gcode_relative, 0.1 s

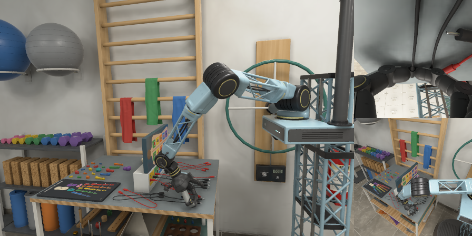R 568 166 807, -53 -3 -85, -10 -99 10, 6, tips 0 -16 157, 30 124 158, 0 13 161, -30 125 157. Camera 542 1211 1394, 10 -98 -15, -99 -10 -4

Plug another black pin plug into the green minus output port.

G91 G1 X-0.2 Y0.1 Z1.0 A0.0 B0.0 C0.0 S1.5
M100 (index) 0.0 -3.3 3.2
M100 (ring) 0.0 -2.5 2.0
